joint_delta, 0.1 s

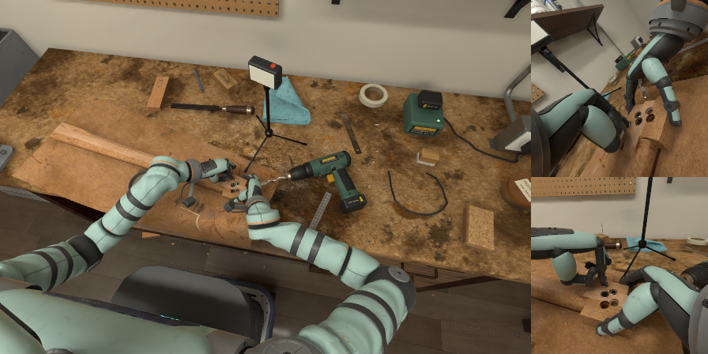R joints 37 45 -67 118 16 -61 139, 422 -40 25, 16 69 -71, 97 -23 0, 67, tips 11 -2 105, 17 77 106, 3 77 106. L joints 22 14 -29 106 51 -68 15, 449 -11 40, 16 -31 -94, -67 67 -33, 0, tips 18 -36 68, 15 -38 104, 5 -37 62. Torso joints 335. Base. Camera 119 -211 750, 44 12 -89, 20 -98 -4

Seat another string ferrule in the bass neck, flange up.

R501502501501502500500485t502525500i500482500m500491500 L498499498493498505495500t500500500i500498500m500500500 B500500500
